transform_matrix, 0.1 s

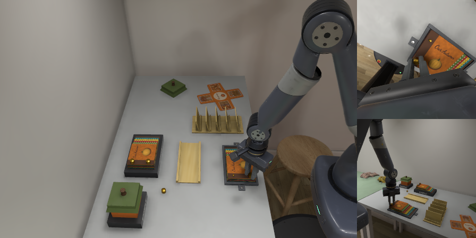R 364 -53 48, 0 0 -100, 80 -60 0, 16. Base. Camera 475 604 869, 15 -74 -66, -99 -16 -5
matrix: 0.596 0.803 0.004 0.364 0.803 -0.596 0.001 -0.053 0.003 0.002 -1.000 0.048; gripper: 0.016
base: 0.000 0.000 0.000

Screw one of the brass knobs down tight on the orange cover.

matrix: 0.887 0.462 0.003 0.365 0.462 -0.887 -0.002 -0.053 0.002 0.003 -1.000 0.046; gripper: 0.000
